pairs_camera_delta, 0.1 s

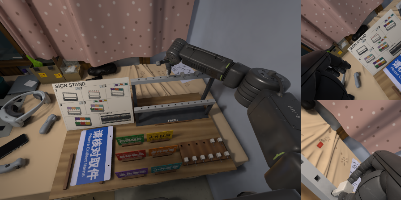R 96 -152 724, 11 61 78, -16 -77 62, 7, tips 13 26 104, 13 54 106, 5 38 53, -9 36 47, -18 35 42. L -411 92 235, 0 64 77, 14 76 -64, 81, tips 13 10 103, 18 -89 104, 3 -90 105, -11 -90 102, -24 -88 86. Base. Head -8 50. Camera 821, 0 -64 -77

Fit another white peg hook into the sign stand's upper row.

R: position x=+0 y=+2 z=+3 rotation rx=-0.2 ry=-0.2 rz=-0.2 grip=-7 thumb thumb_x=+1 thumb_y=+11 thumb_z=-4 index index_x=+2 index_y=-12 index_z=-4 ring ring_x=+0 ring_y=+0 ring_z=+0 little little_x=+0 little_y=+0 little_z=+0 | L: position x=+0 y=+0 z=+0 | base forward=+0 left=+0 turn_left=+0.0
